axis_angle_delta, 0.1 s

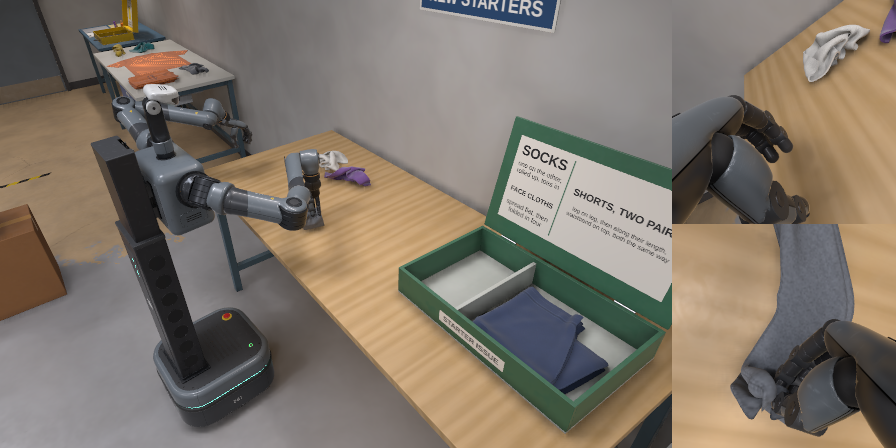R 480 -226 63, -33 -62 -71, 32 64 -70, 0, tips 16 42 121, 24 56 124, 6 58 124, -13 51 121. L 494 343 184, 0 0 -100, -100 -8 0, 47, tips 16 -15 124, 26 -78 125, 6 -78 124, -15 -78 121. Base. Camera -363 -1563 1076, 48 67 -56, 79 -61 -6

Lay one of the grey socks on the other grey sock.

right position: 0.6 1.3 -0.7; rotation: -0.90 0.42 0.10 5.0; thumb: 0.6 3.2 -1.8; index: -0.2 -2.2 -1.1; middle: 0.0 -1.3 -0.6; ring: 0.0 0.0 0.0
left position: 0.0 0.0 0.0; rotation: -0.96 0.01 -0.28 0.1; gripper: 4.7; thumb: 0.0 0.0 0.0; index: 0.0 0.0 0.0; middle: 0.0 0.0 0.0; ring: 0.0 0.0 0.0
base: 0.0 0.0 0.0
